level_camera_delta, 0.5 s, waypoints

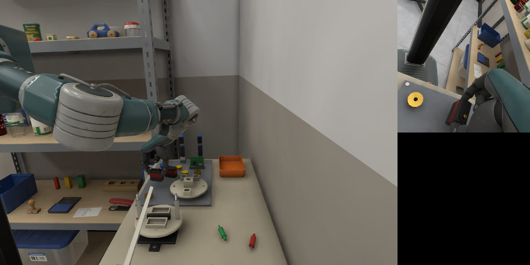R -151 342 694, 1 100 -1, -95 1 30, 21, tips 15 22 124, 15 71 125, 6 44 68, -10 40 60, -21 40 54. Base. Camera 397, -1 30 95, 100 4 0

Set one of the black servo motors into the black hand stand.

R510440460502573500486t501513497i502488497m500500496r500501497l500500498 B500501500
